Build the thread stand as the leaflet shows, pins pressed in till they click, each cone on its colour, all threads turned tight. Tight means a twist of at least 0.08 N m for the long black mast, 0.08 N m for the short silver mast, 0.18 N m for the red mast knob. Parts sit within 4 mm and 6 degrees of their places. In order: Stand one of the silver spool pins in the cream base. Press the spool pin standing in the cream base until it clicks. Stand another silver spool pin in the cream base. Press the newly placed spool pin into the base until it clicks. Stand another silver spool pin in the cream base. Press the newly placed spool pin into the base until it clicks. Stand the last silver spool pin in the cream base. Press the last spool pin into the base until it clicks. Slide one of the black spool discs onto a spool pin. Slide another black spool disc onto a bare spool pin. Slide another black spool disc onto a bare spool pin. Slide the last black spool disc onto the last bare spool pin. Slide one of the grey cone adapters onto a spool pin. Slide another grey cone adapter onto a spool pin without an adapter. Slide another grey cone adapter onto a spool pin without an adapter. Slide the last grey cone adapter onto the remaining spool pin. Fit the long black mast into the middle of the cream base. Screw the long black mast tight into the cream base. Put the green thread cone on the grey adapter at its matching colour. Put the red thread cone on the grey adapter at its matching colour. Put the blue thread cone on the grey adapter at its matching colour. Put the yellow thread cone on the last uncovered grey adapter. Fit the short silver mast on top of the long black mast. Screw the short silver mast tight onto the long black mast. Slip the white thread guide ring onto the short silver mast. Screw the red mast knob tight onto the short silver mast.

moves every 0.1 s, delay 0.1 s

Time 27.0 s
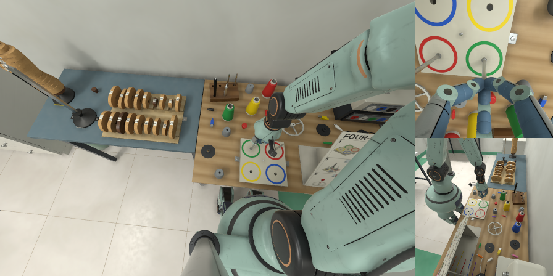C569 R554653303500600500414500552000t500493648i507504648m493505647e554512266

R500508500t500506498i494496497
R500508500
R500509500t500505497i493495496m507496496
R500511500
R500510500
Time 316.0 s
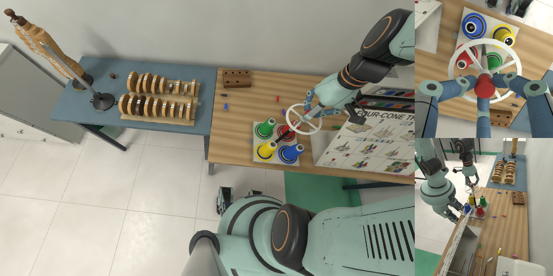C569 R585612311500600500410500543022t500481645i518510645m485508645e555504243

R500500500500561500500
R500501500500560500500
R500501500500560500500
R499500500500560500500
R499500500500561500500
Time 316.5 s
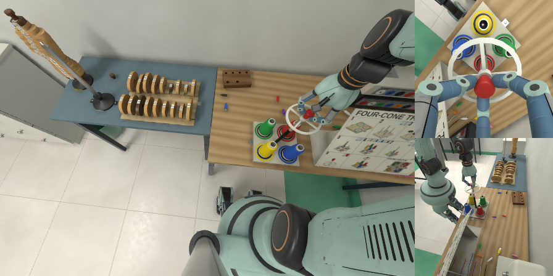C569 R585612310500600500512500599022t500481645i518510645m484508645e555504243

R500501501500560500500
R500501501500560500500
R499500501500560500500
R500501501500560500500
R500501502500560500500
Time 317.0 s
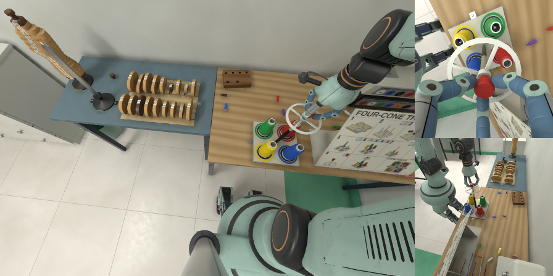C569 R584612310500600500590500543022t500481645i517510645m484507645e555504243

R500500502500561500500
R500501502500561500500
R501501502500561500500
R501501501500559499500
R501501501500560499500
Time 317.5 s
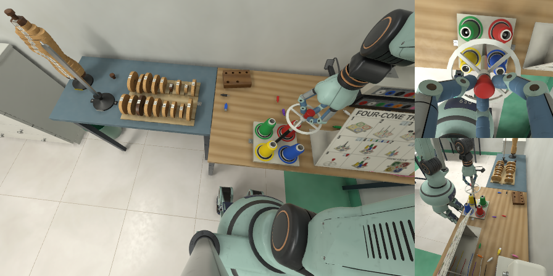C569 R584613310499600500577500437022t500481645i517511645m484507645e555504243

R501501502500560500500
R501501501500560500500
R501501501500555499500
R501501501500535499500
R501501501500513500500
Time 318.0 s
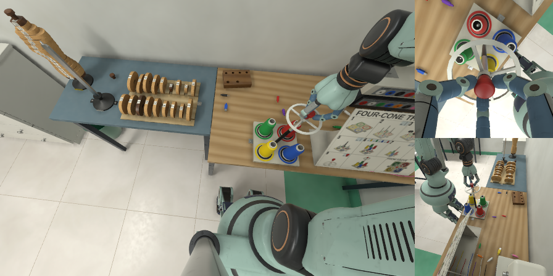C569 R584613310500600500484500401022t500481645i517511645m484508645e555504243

hold
hold
R500500500500500500500
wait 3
Rt500507497i490496495m510494495
Rt500501499i498499499m502499499
Rt500498500i501501500m499501500
Ri501500500m499501500
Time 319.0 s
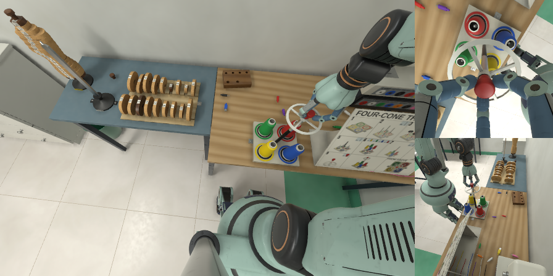C569 R584613310500600500478500402024t500481645i518511645m483508646e555504243

R501501500500491500500
R501501500500468500500
R501501500500450500500
R501500500500442500500
R501500500500441500500m502500499
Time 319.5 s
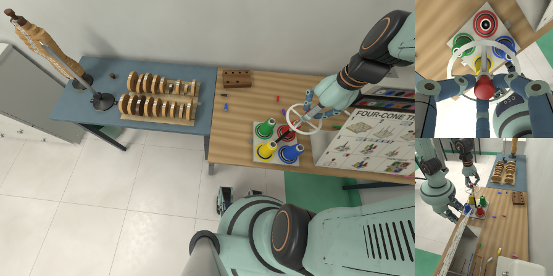C569 R585613310500600500540500408027t500479645i519512645m481509646e555504243

R501500500500441500500i499500500
R500500500500441500500
R500500500500442501500m503499499
R500500500500442501500
R501500500501442500500m503499499
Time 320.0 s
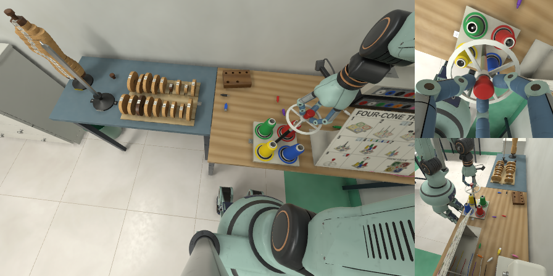C569 R585613310500600500599500483026t500479645i518512645m481508646e555504243

R500500500501441500500t500501500m503500499
R500500500500442500500
R500500501500442500500
R500500501500442500500i500499500m503500500
R500500500500441500500
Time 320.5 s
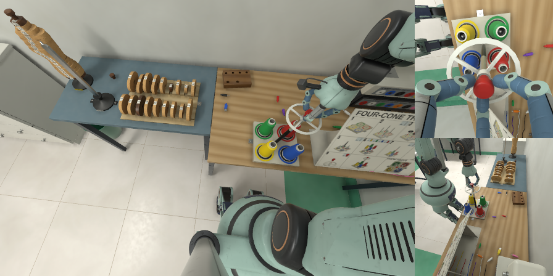C569 R585613310500600500561500579026t500479645i518512645m482508645e555504243

R500500500500441500500
R500500500500442500500t500502499
R500500500500441500500
R500500500500442500500i499499499m502500499
R500500500500442500500
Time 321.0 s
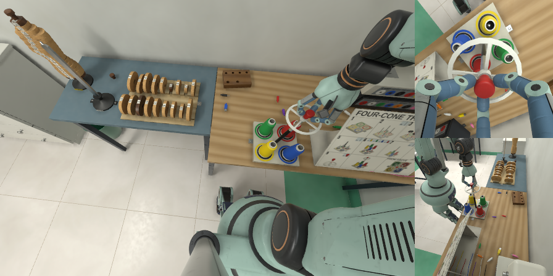C569 R585613310500600500448500585025t500479645i519512646m483509646e555504243

R500501500500442500500i499498499
R500501500500442500500
R500500500500451500500i496496498m507498497
R500500500500473500500t500509497i486490493m516492492
Rt500514494i480487489m522489488
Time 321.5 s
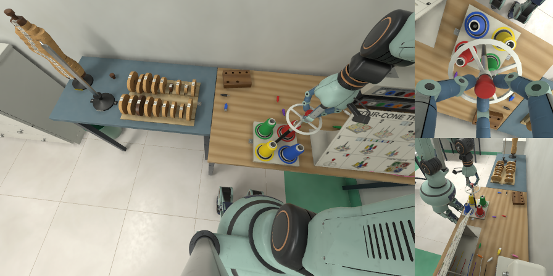C569 R585613310500600500401500515024t500480644i518512645m483508645e555504243

Rt500514493i480487488m522489487
Rt500510496i485490492m517493491
Rt500512495i483489491m519492490
Rt500514493i480487488m521490487
Rt500516492i478486486m524489485
hold
R500500499500508500500t500514493i480486488m522489487
R500500499500527500500i479486487m522489486
R500500499500543500500t500515492i478486486m523488485
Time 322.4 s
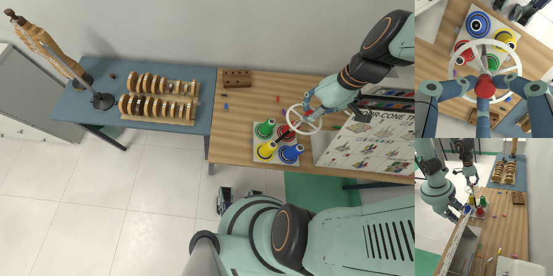C569 R585613310500600500401500517021t500482644i517511645m485507645e555504243

R500500499500549500500
R500500500500550500500
R500500500499551500500
R500500500499551500500
R500500500500550500500
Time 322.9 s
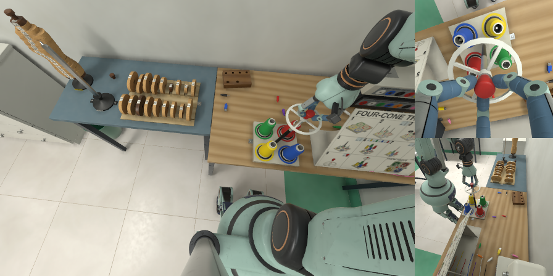C569 R585613310500600500458500591021t500481644i517511645m485507645e555504243

R500500500500551500500
R500500500500550500500
R499501500500550500500
R499500500500550500500t500516492i477488487m522489486
R500500501500551500500
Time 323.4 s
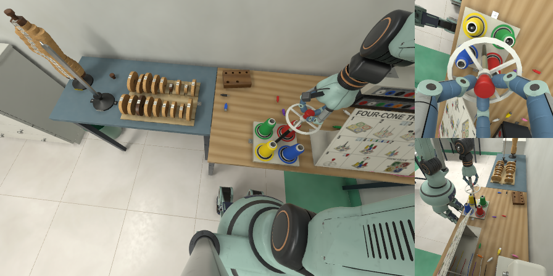C569 R585613310500600500540500592021t500481644i517510645m485507645e555504243

R500501501500550500500
R500501501500546500500
R500500501500534500500
R500500501500524500500
R500501501500520499500
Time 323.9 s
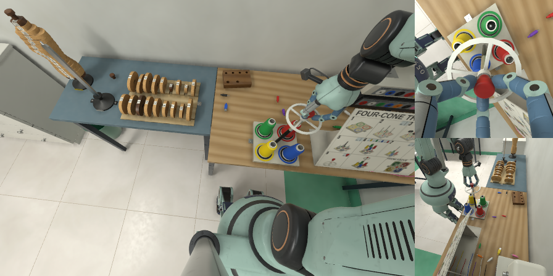C569 R585613310499600500595501533021t500481644i517511645m485507645e555504243

R500500502500519499500
R500500502500519500500
R501501502500519500500
R501500501500519500500
R500500501501518500500
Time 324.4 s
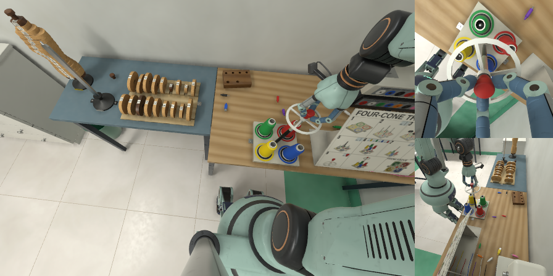C569 R585613310500600500600500496021t500481644i517511645m485507645e555504243

R501501502501519500500
R501500502500519500500
R501500502500519500500
R501500502500519500500
R501500501500519499500
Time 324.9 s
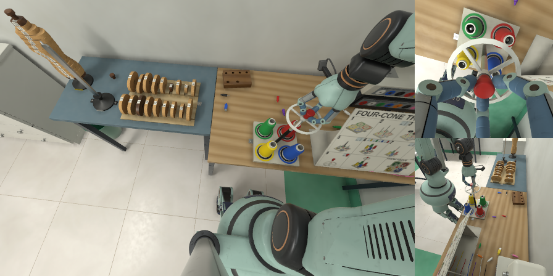C569 R585613310499600500592501462021t500481644i517511645m484507645e555504243

R501500501500519499500
R501500502500519500500
R501500502500519500500
R501500501500519500500
R501500501500518500500
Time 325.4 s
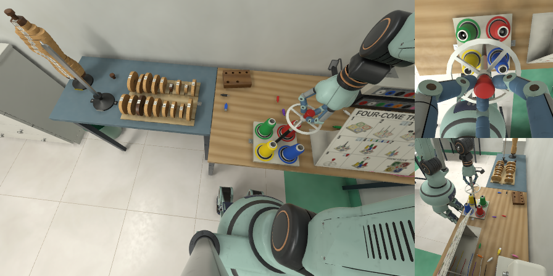C569 R584613310500600500573500431021t500481644i517511645m484507645e555504243

R502500501500518500500
R502500501500519500500
R501500501500519499500
R501500501500519499500
R502500501500519500500
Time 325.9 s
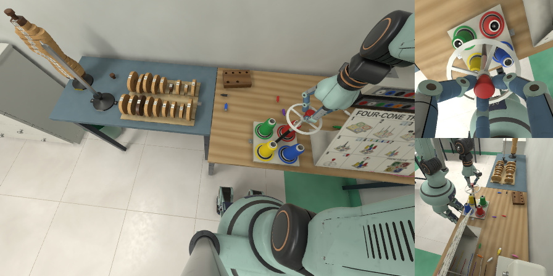C569 R584613310500600500545500411021t500481644i517511645m484507645e555504243

R502500501500519500500
R502500501500519500500
R502500501500519500500
R502500501500519500500
R501500501500516499500
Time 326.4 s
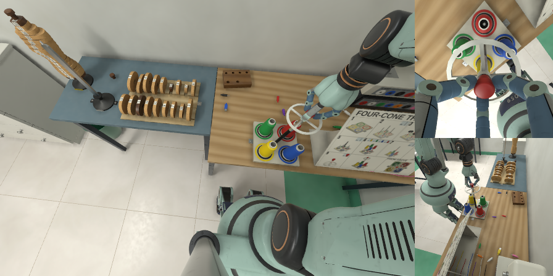C569 R584613310499600500510500401021t500481644i516511645m484507645e555504243

R502500500500508499500
R502500500
hold
hold
R501500500500500500500
hold
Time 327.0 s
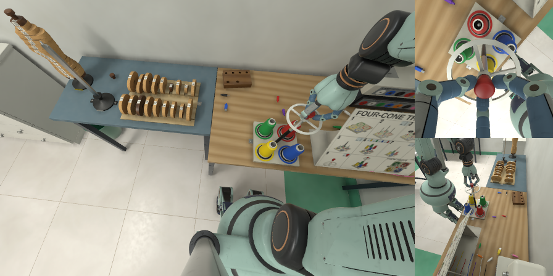C569 R584613310500600500495500400021t500481644i517511645m484507645e555504243

R501500500
hold
Rt500512494i484491491m517492491
Rt500503499i495497498m505498498
R501500500500494500500t500499500i501501500m499501500
R502500500500472500500t500499500
R503501501501451500500
R502501501501443500500
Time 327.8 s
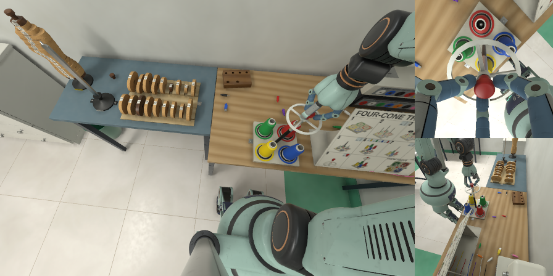C569 R584613310500600500512500401025t500480645i518512645m482508646e555504243

R501500500500441500500
R501500500500441500500m504500499
R502500500500441500500m504500499
R501500500500441500500m505500498
R501500500500442500500m505500498
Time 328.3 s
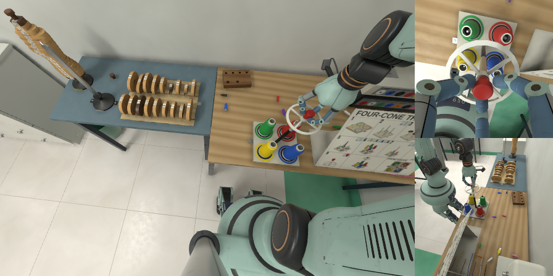C569 R585613310500600500594500465027t500479645i518512645m480508646e555504243

R501500500500441500500t500502499m505499498
R501500500500440500500m505499499
R500500500500440500500
R500500500500441500500t500503498
R500500501500441500500i500499500
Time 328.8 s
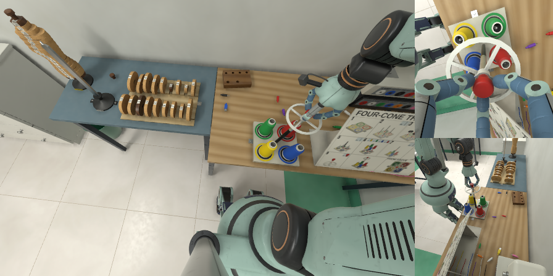C569 R585613310500600500574500568025t500478645i518512645m484508645e555504243

R500501501500440500500t500503499
R500501500500441500500m502500499
R500500500500440500500
R500500500500441500500i499497499m501500499
R500500500500440500500i498497499
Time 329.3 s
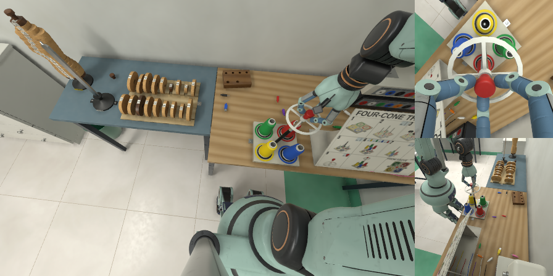C569 R585613310500600500474500597025t500480644i519513646m484508645e555504243

R500500500500441500500i498496499
R500500500500441500500m501500500
R500500500500441500500
R500500499500440500500i497495499
R500500499500440500500m502501500
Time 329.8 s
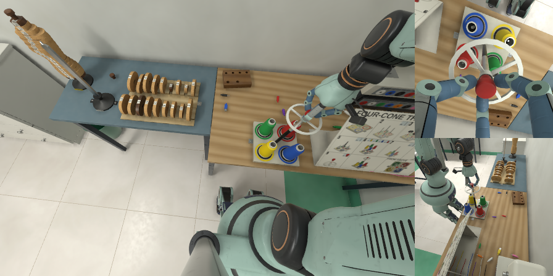C569 R585613311500600500402500521025t500481644i519513646m483507645e555504243

R500500500500441500500t500499500
R501501500500440500500i497496498m504502499
R501501500500446500500t500499503i501499501m502504501
R500500499501469500500i502501501m501504501
R500500499501489500500t500501502
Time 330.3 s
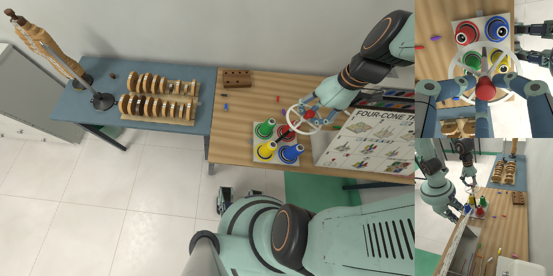C569 R585613311500600500435500424026t500480645i519511646m480508646e555504243

R501500500500498500500t500504500
Rt500505500
R500500500t500505500
Rt500502499i496498499m506496498
Rt500505497i491495497m511493495
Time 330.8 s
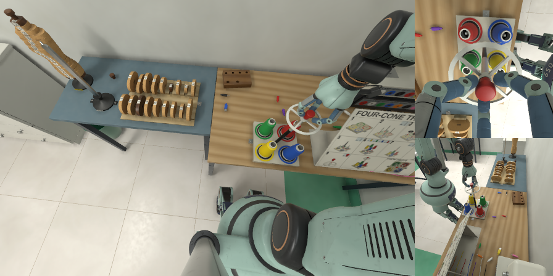C569 R585613310500600500444500417026t500483647i520512646m480512647e555504243

Rt500506496i490494496m512493494
Rt500509495i491495495m514493493
Rt500510495i489494495m515492493
Ri490495495
hold
R500499500500506500500
R500499500500527500500
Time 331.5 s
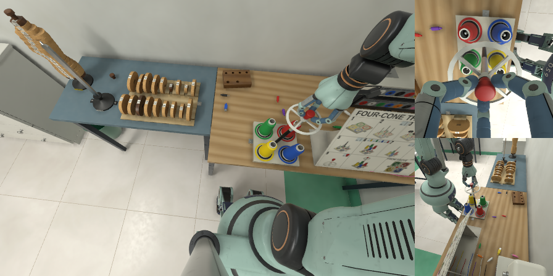C569 R585613310500600500443500418022t500483646i517510645m481510647e555504243

R501499500500549500500
R501499499500559500500i488496495m513490493
R500499499500560500500t500510495i487496494
R500499500500560500500t500512494i485495493m515488491
R500499500500561500500t500510495i486497494m513489492
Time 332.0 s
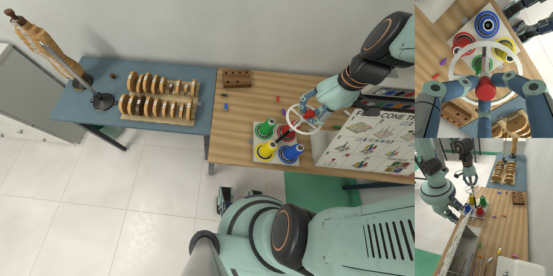C569 R585613310500600500401500486022t500483646i518509645m483511647e555504243

R500499500500561500500t500509496i487498495m511489493
R500499501500561500500t500510496i485498494m511487493
R500500501500560500500t500511495i482498493m512486492
R500500501500556500500t500513494i478500491m514485491
R500500501500542501500t500513493i475502490
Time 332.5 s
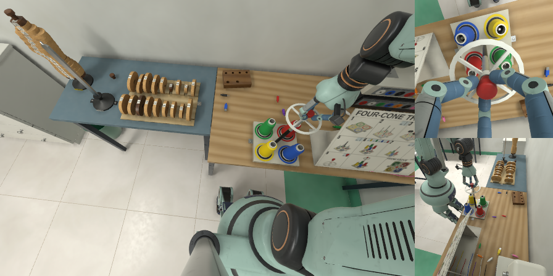C569 R585613310500600500445500583022t500484646i522504645m485510646e555504243

R500500501500500500500t500512494i475505491m514487491
Ri475507491m515489491
hold
hold
Rt501510495i475505490m518492490
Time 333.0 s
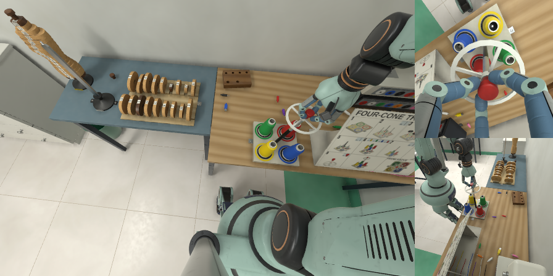C569 R585613310500600500462500593019t500486645i520504645m483505645e555504243

R500500501
hold
Rt501509496i475506490
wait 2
Rt500504498i487498495m511495495
Rt500500499i499500500m501499500
Rt500498500i501501500m498501500
Rt500497500i503503500m496502500
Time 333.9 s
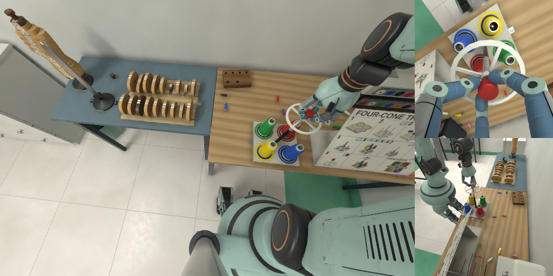C569 R585613310500600500462500593021t500485645i521503645m482506646e555504243

Rt500497500i502504500
Rm498502500
hold
hold
R500500500500490500500i498499500
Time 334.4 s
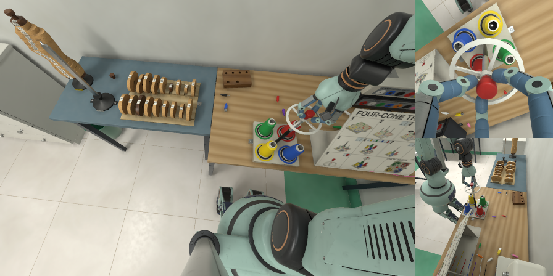C569 R585613310500600500462500593029t500481645i524507646m479508646e555504243

R499500501500470500500t500498500i498500500
R499500502500454500500t500496501i497502501m500502501
R499500502500448500500i498503501
R499500502500457500500t500503501i495503501m505501501
R499500501500478500500t500504500i494501500
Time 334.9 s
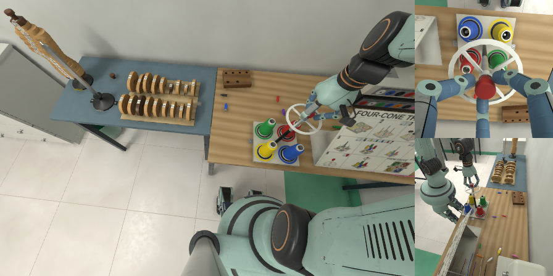C569 R585613311500600500410500544029t500479646i521510647m479510647e555504243

R500500500t500504500i494499500m505498500
Rt500499500i500501500m505497500
Rt500503499i495497498m505497498
Rt500512495i484491492m515492492
Rt500517492i478488488m519489488
hold
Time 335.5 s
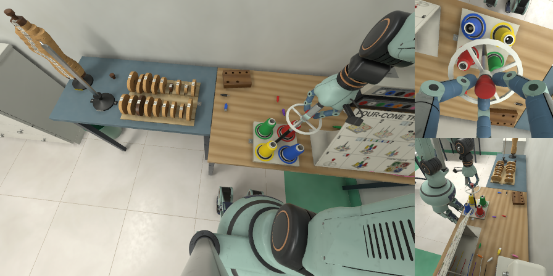C569 R585613311500600500408500538023t500481647i519510647m484509647e555504243

hold
Rt500514493
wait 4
R500498500
hold
hold
R500498500500508500500t500516492i478487487m520488488
R500498500500516500500t500514493i480489488m517490489
R500498500500519500500t500515492i478489487m518488488
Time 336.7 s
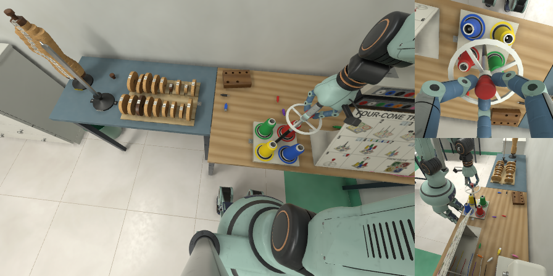C569 R585613311500600500413500549022t500482646i519508647m486510646e555504243

R500498500500519500500t500517491i475489485m520486486
R500498500500519500500t500519490i471489483m521484485
R499498500500519500500t500520489i469490481m521482484
R499498500500519500500i468491482m519481485
R499497499500518500500i467492481m517480485
